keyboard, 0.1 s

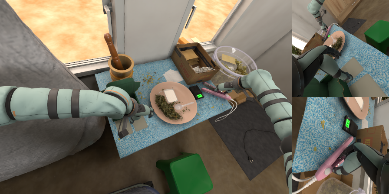R 517 514 377, 44 88 19, -87 36 35, 21, tips 8 14 104, 13 59 105, 5 36 59. L 52 475 177, 0 100 -1, -92 0 -40, 67, tips 13 1 105, 18 -79 105, 4 -79 106. Base. Head -17 30. Camera 535, 13 85 51, 99 -15 0

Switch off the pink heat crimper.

R> a1 j1 z7 thumb 1 0 0 index 1 1 0 middle 0 2 2
